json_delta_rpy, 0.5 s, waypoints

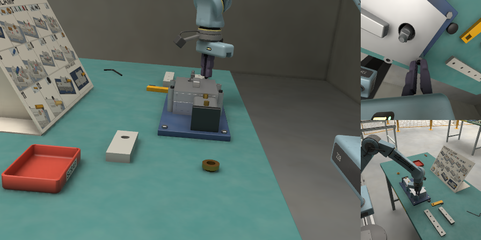R 527 -231 92, 0 0 -100, 70 -72 0, 7. Base. Camera 571 902 317, 1 -95 -31, -100 -4 8

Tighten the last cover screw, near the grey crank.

{"arm": {"position": {"x": -3.4, "y": -1.8, "z": -1.1}, "rotation": {"roll": 0.1, "pitch": 0.0, "yaw": -55.1}, "grip": 0.00}, "base": {"forward": 0.0, "left": 0.1, "turn_left": 0.0}}
